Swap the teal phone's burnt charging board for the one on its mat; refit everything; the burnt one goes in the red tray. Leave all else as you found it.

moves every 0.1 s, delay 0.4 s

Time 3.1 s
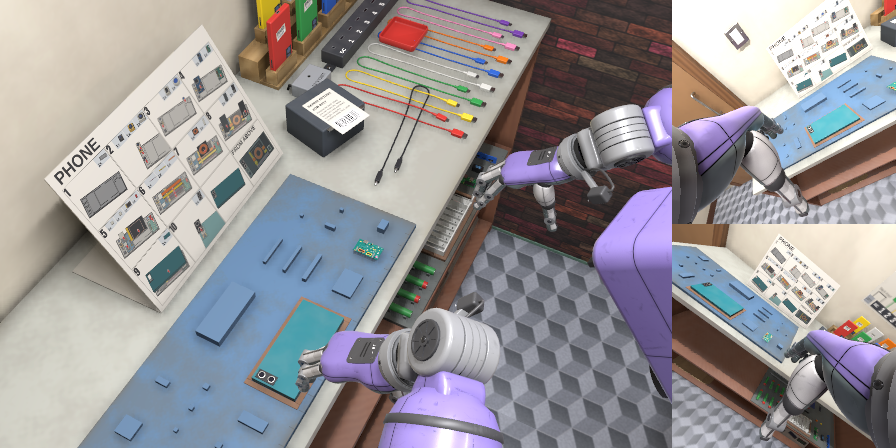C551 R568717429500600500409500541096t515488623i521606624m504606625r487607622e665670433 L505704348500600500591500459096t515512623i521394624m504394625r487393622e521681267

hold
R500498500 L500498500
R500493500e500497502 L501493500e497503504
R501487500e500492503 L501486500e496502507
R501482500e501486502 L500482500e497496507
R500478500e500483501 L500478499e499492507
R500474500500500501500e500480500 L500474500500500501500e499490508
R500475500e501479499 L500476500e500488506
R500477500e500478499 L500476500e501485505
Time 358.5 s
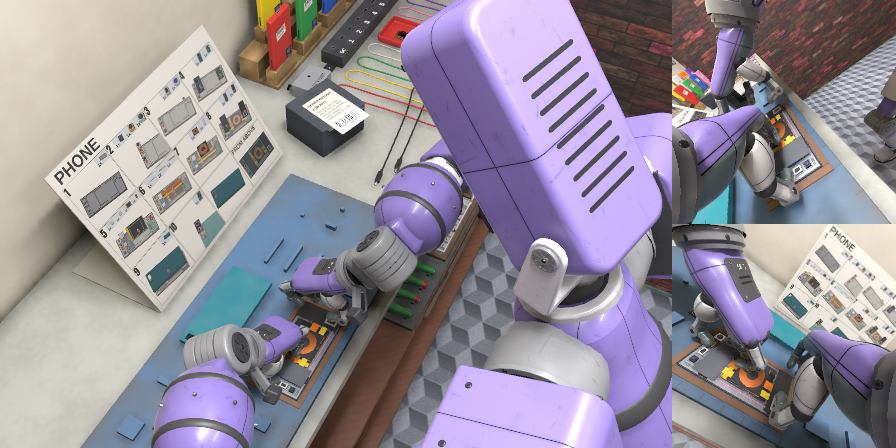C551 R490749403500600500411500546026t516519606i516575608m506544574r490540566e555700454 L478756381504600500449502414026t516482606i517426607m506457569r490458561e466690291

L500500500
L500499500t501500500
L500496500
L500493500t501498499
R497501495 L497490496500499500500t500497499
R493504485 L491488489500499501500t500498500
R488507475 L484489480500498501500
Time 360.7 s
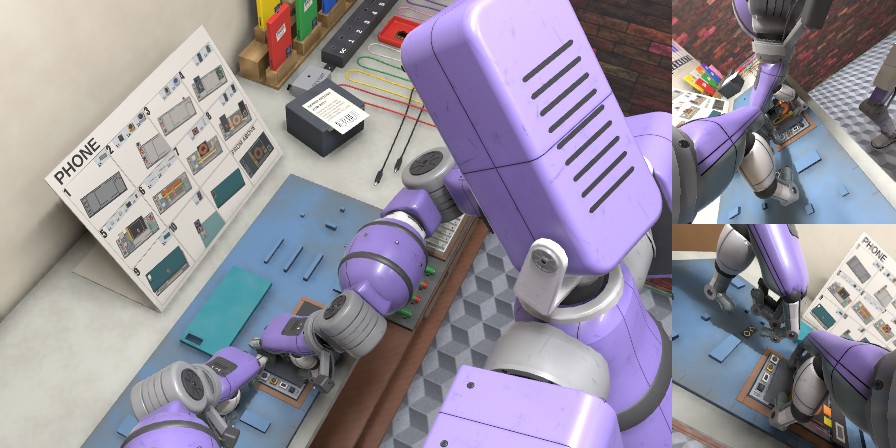C551 R479756381500600500411500546025t516519606i516575607m506544574r490540566e538709436 L464748363500600500454500411025t516481606i516426607m506457574r490460566e469683274

R501504500500499500500
R501504500500498500500i500502501
R501504500500498499500t501500501
hold
R500504501i499502502
hold
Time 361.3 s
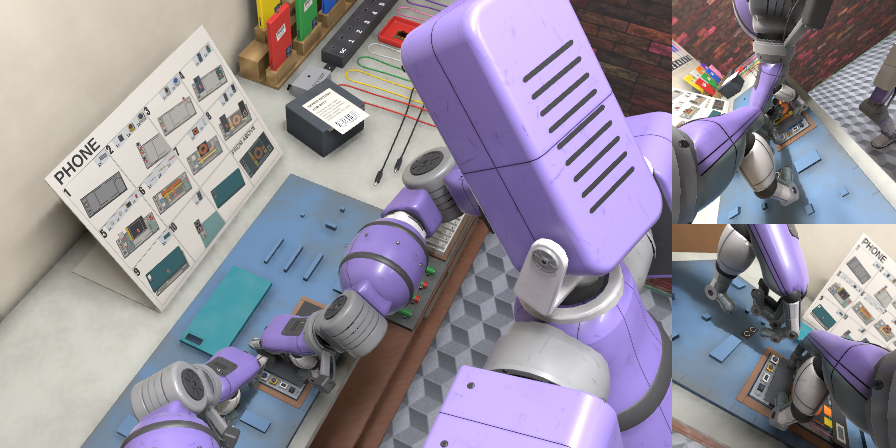C551 R479756381499600500411499546025t516519606i517575607m506544574r490540566e538709437 L464748363500600500454500411025t516481606i516426607m506457574r490460566e469683274

hold
R500506501
R500507501
Rt500499501i499502502
R501508501
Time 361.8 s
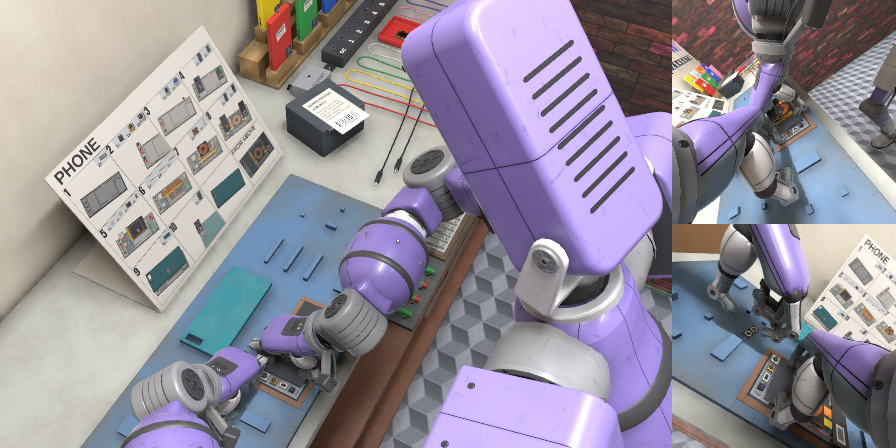C551 R479756381499600500410500544025t516519606i516575607m506544574r490540566e538709437 L464748363500600500454500411025t516481606i516426607m506457574r490460566e469683274

R501509501t501499501
R501510501
Ri499503503
R500510501
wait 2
R501507501i499504503
R501504501
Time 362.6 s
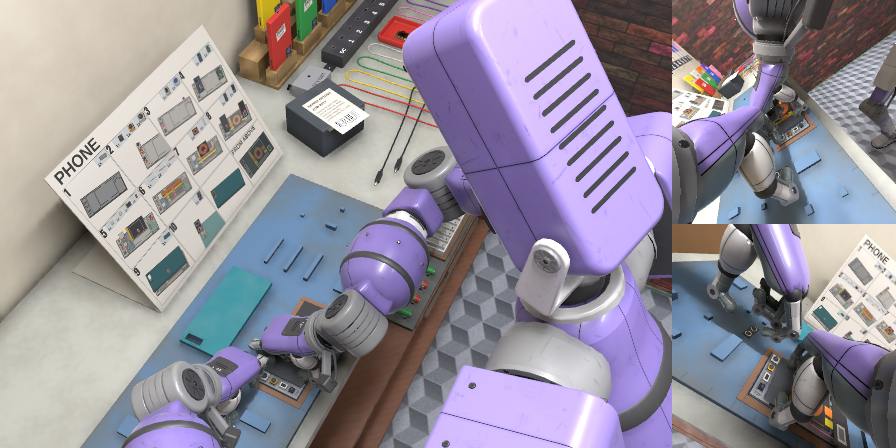C551 R479757381499600499410499544025t516518606i516574607m506544574r490540566e539709437 L464748363500600500454500411025t516481606i516426607m506457574r490460566e469683274

R501500500
R501497500
R500494501i499504502
R499491502t499500500i500502500
R496484507t499501499i500498498e496489506
R491478514e496484510 L500500500
R484480526500501500500i501497498e500484514
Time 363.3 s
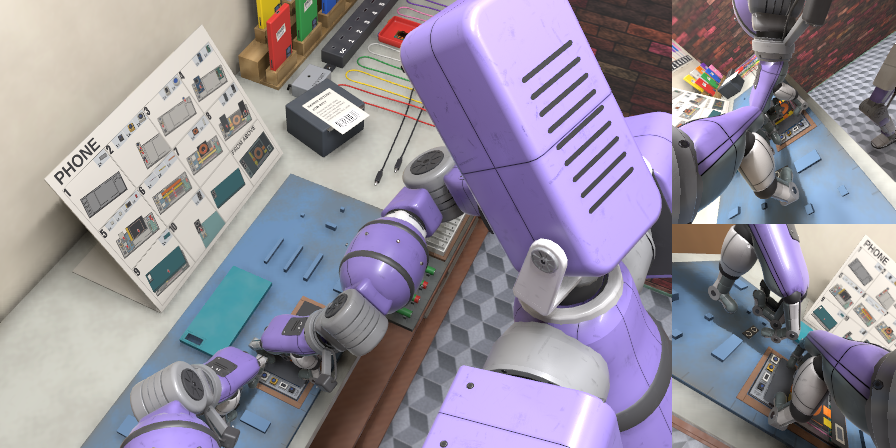C551 R479756381500600500410500544027t517518607i516577610m506544574r490540566e538709437 L464748363500600500454500411025t516481606i516426607m506457574r490460566e469683274

R479486533500502500500e504485515
R483492528e504489511
R490497516500501500500e503494506
R496500507
R498500502
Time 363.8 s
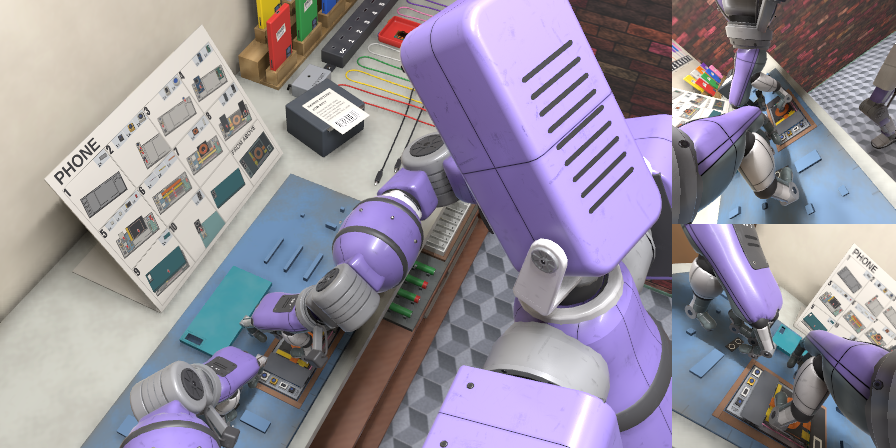C551 R475747388500600500410500545026t516519606i516576608m506544574r490540566e537703441 L463748363500600500454500411025t516481606i516426607m506457574r490460566e469683274

hold
hold
hold
Rt501498504i500503505m500500504
Rt502491513i501513515m499503522
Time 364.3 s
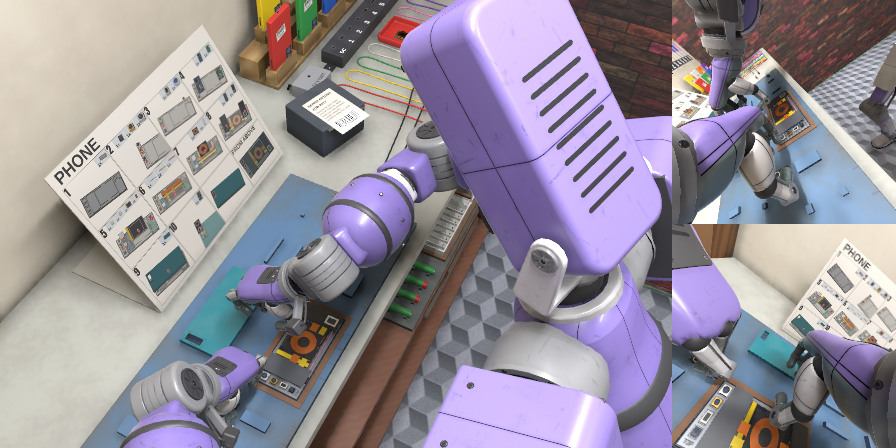C551 R470745396500600500411500546026t516519606i517575608m506544574r490540566e539700445 L463748363500600500454500411025t516481606i516426607m506457574r490460566e469683274

Rt501480517i502524517m499525543
Rt498473512i504525510m500549544
Rt499479505i505513503m501558529
Rt499488500i505506499m501537509
Rt499495499m501520501
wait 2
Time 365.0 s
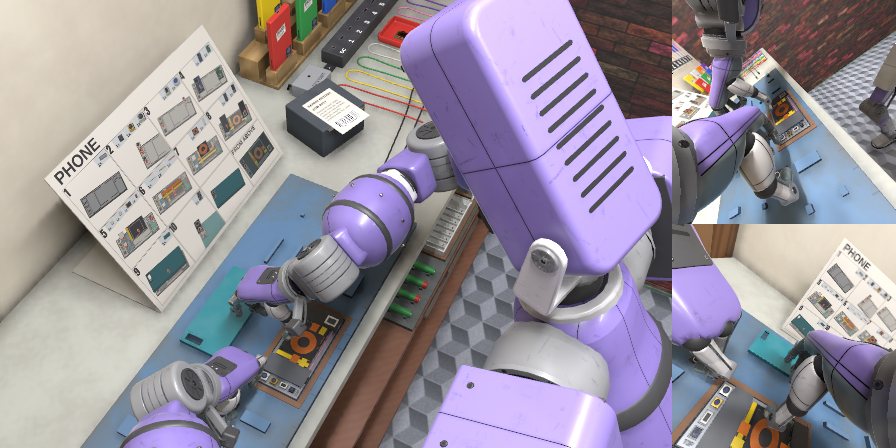C551 R470745396500600500411500546066t517500623i518599625m505564616r490540566e539700445 L463748363500600500454500411025t516481606i516426607m506457574r490460566e469683274

hold
hold
R489501507t500505502i501496502m500499500
R478502515t500506502i500495502
R468503521t500510503i500493502m500497501r500500499
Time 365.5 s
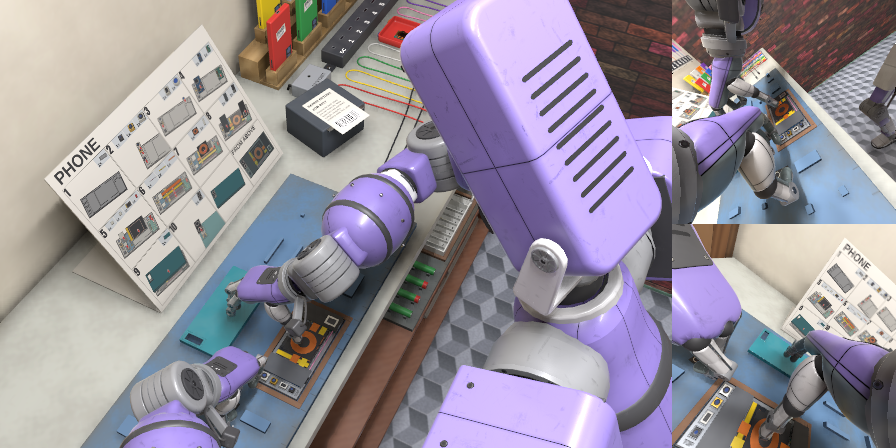C551 R470745396500600500411500546096t515488623i523605624m506606625r490540566e539700445 L463748363500600500454500411025t516481606i516426607m506457574r490460566e469683274

R464504523t500501500i500498500m500498500r500500501e491492497
R472503518t500501500i500501500m500499500
R485501510t500505501i500500501m500497500r500500499
R494500504t500499500i500501500m500501500r499500500
Rm500498500r500500501
